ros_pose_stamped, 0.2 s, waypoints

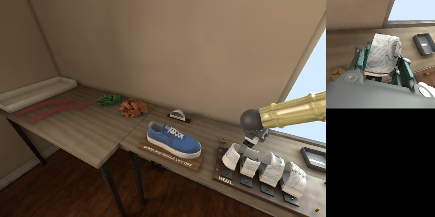R 688 -396 89, 50 -51 -70, -72 -70 -1, 52. Camera 139 10 564, 83 9 -55, 11 -99 0
pose: {position: {x: 0.6878, y: -0.3956, z: 0.0886}, orientation: {x: 0.849, y: -0.361, z: 0.357, w: 0.147}}
gripper: {position: 0.0523}

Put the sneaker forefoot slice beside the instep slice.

pose: {position: {x: 0.6661, y: -0.4113, z: 0.1042}, orientation: {x: 0.789, y: -0.477, z: 0.333, w: 0.199}}
gripper: {position: 0.0425}
